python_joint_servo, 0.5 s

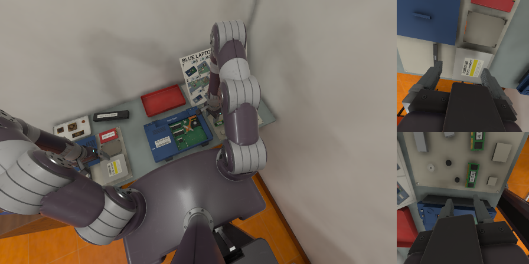R joints 15 57 6 118 7 -1 51, 371 -270 79, 0 0 -100, -96 -29 0, 49. L joints 30 41 29 100 2 11 -32, 361 362 102, 0 -1 -100, 0 -100 1, 94. Torso joints 824. Base. Camera -3 -23 873, 37 -16 -91, -40 -92 0
right.servo_j([0.256, 0.988, 0.098, 2.068, 0.129, -0.011, 0.888])
right.gripper.move(0.049)
left.servo_j([0.527, 0.710, 0.511, 1.740, 0.030, 0.185, -0.557])
left.gripper.move(0.094)
torso.move(0.824)
base.move(0.000, 0.000, 0.000)

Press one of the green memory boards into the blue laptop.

right.servo_j([0.414, 1.014, 0.196, 1.976, 0.063, -0.047, 1.087])
left.servo_j([0.527, 0.711, 0.511, 1.739, 0.027, 0.186, -0.553])
